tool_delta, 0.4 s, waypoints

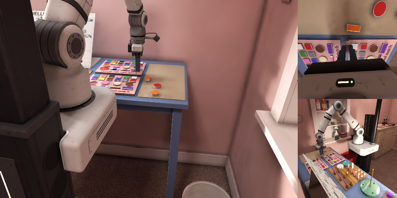R -44 390 1061, 0 100 -1, -3 -1 -100, 11. Base. Camera 1229, 1 47 88, 100 -2 0

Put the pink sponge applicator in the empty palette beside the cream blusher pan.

R431605501500500507497 B500500500
